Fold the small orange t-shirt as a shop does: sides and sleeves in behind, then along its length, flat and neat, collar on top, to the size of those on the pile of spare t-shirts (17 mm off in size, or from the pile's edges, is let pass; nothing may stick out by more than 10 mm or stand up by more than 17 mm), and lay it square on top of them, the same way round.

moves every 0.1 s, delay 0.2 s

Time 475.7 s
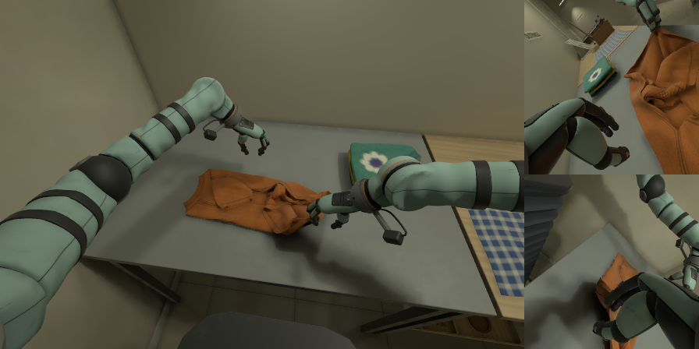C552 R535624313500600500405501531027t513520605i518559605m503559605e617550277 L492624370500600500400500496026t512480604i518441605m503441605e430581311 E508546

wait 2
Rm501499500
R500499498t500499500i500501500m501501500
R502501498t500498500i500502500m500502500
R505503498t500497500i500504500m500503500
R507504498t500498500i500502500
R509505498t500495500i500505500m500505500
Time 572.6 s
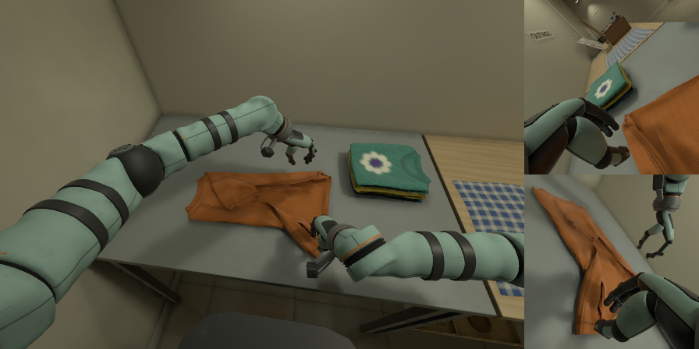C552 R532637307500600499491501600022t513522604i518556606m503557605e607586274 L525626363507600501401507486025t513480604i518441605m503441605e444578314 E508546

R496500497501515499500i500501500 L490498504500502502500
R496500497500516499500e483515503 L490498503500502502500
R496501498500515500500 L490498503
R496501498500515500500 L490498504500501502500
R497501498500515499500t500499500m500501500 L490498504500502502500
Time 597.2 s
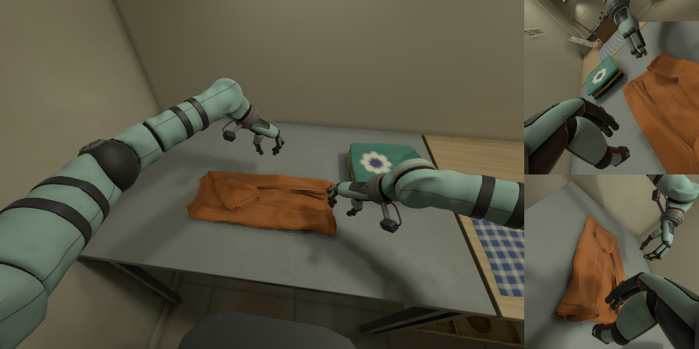C552 R550632326500600500419500558033t512517605i518562606m503562605e621563269 L503624370500600500400500492025t513480604i518441605m503441605e434575314 E508546

R500499487500486500500t501499500
R500499488500488500500
R499499490500490500500
R499499493499493500500e499499502
R500499495499496500500e499498503
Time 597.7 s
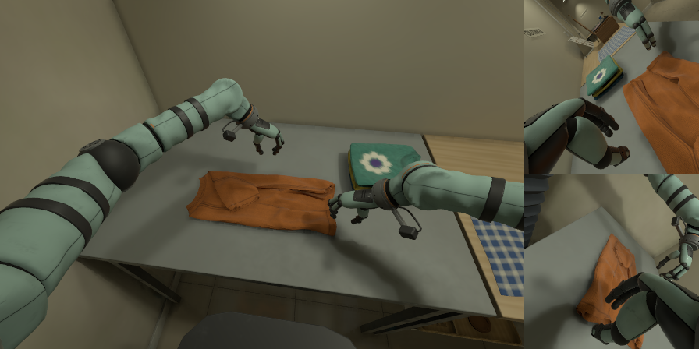C552 R550633320500600501407500537034t513516605i518563606m503563605e623563267 L503624370500600500400500492025t513480604i518441605m503441605e434575314 E508546

R500499497500498500500
hold
hold
hold
R498499500 L502499497
L505499496t500501500
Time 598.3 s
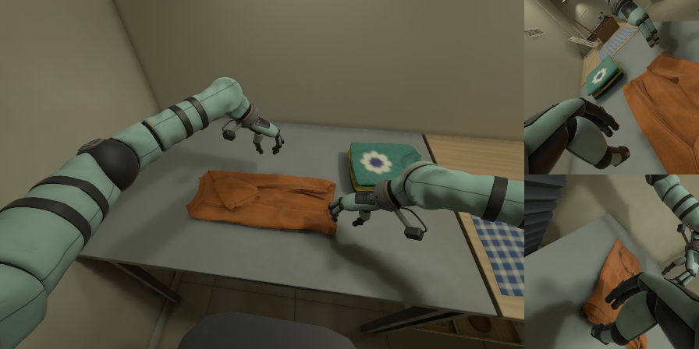C552 R550632318500600500406500533035t513516605i518563606m503563605e623561267 L503624370500600500400500492025t513480604i518441605m503441605e434575314 E508546

R498499501 L510499495501499500500
R497499501501499500500 L514498494502499501500i500499500m500499500
R496499501 L517499492502499501500
R497499502501499501500t500501500 L519500491503499500500t500501500
R497500502501499501500 L520501491503499500500
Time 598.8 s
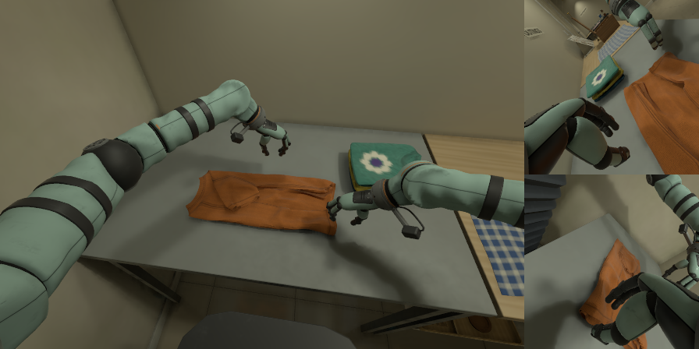C552 R549633319500600501405500532035t513516605i518563606m503563605e622562268 L509624368499600502400499491027t513480604i518441605m503441605e437575314 E508546

R496501502502499500500i500499500 L520501492502499500500
R496501502 L520501492502499500500e513498500
R496501501501499501500m500499500 L519502492503499500500t500501500i500499500m500499500
R497501501501499501500 L519503492503499500500
R497502501501499500500 L520503492502499500500
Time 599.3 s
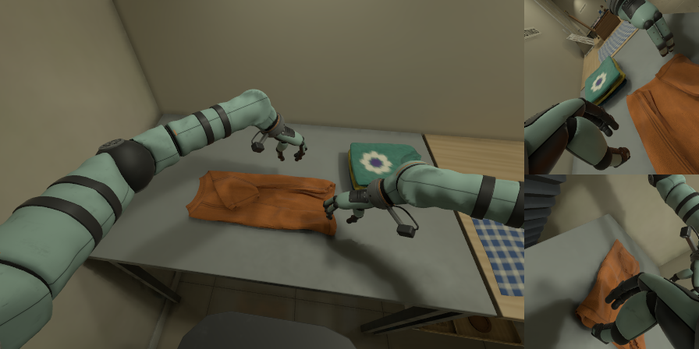C552 R547634321498600503405498530033t513516605i518562606m503563605e621564269 L521626364499600507401500489028t512481604i518440605m503440605e442576314 E508546

R497502501501499500500 L520503492502499500500
R498502500501499501500t500501500 L519503492502499500500
R498502500502499501500 L521503492502499500500
R497502500i500499500m500499500 L522504492502499501500
R498503500501499500500 L523504492
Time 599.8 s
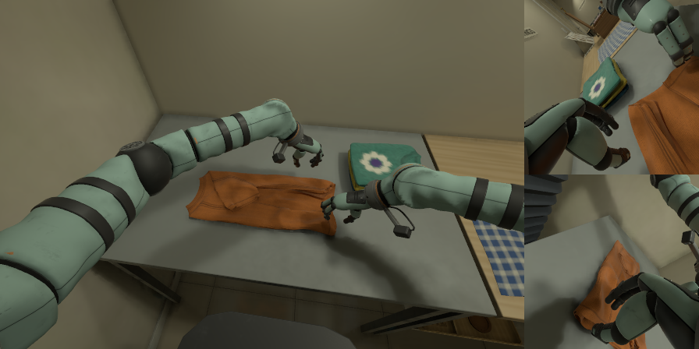C552 R546636322497600505404496529032t513517605i518562606m503562605e620566269 L532629361498599510401499487029t512482604i518440605m503440605e451577313 E508546

R499503500501499500500 L524505492501499501500
R499503500 L524506492
R498504499 L522507492501500501500
R498505499 L518508493
R498506500 L515509494501500501500
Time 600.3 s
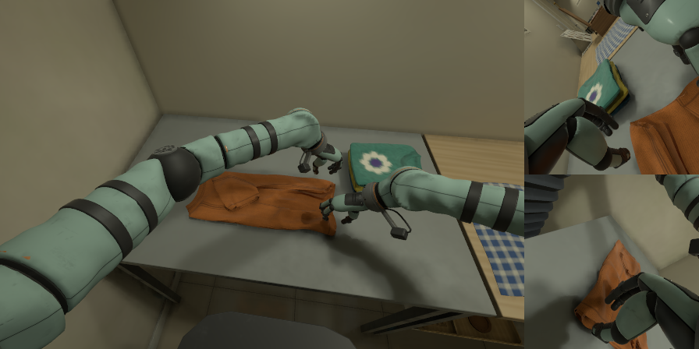C552 R546639323497600506404495527031t513517605i518561606m503561605e619568270 L546633357496599512401497486029t512482604i518440605m503439605e465577310 E508546

R498507500 L510510495502499501500
R499508499 L505511497
R499508499 L501513498
R499508499 L499515498
R499507499 L498514498
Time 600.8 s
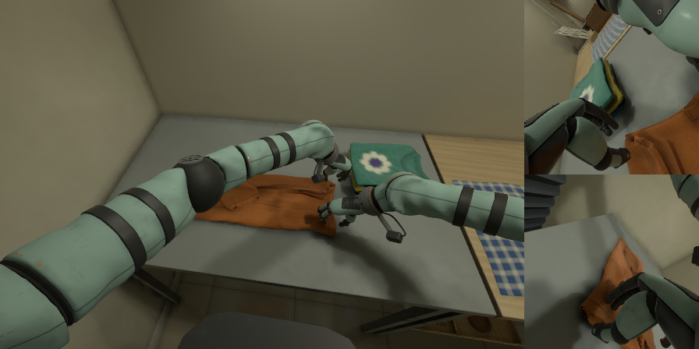C552 R546644323497600506404495528031t513517605i518561606m503561605e618571270 L551640356494599513401496485029t512482604i518440605m503439605e473579306 E508546

R499505499 L499512498e512499494
R499503499 L499509498e511497495
R499501499 L498504499e508498496
R499500499 L498501498e505500497
L498499498e503500498
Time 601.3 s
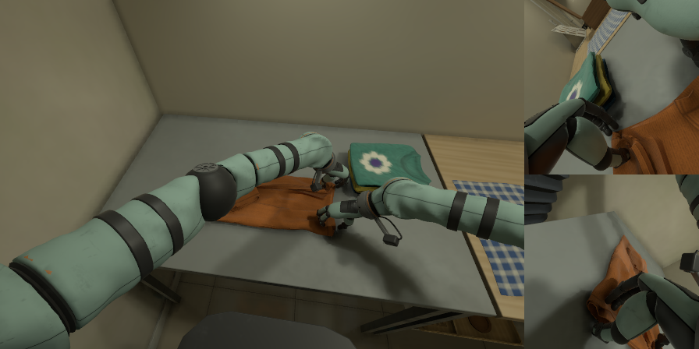C552 R546647323497600506404495528031t513517605i518561606m503561605e617573270 L551647356494599513401496485029t512482604i518440605m503439605e478579303 E508546

Ri500500499 Le502500499
hold
hold
hold
Lt501501501
R499500499 L498499498
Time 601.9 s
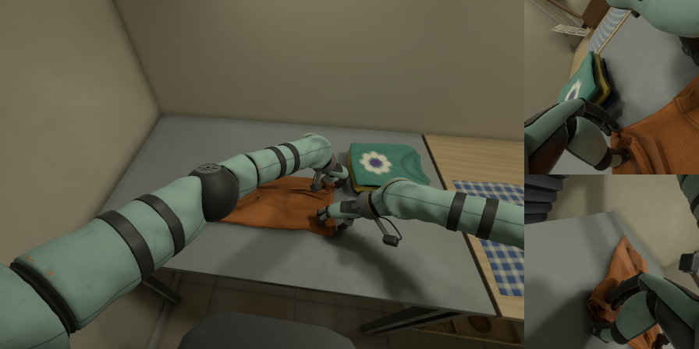C552 R546647323497600506404495528031t513517605i518561605m503561605e617574270 L551647356494599513401496485029t512482604i518440605m503439605e478579303 E508546

R499501499m501501500
Ri500500501 L498500499
R499501500 L498500499
hold
hold
hold
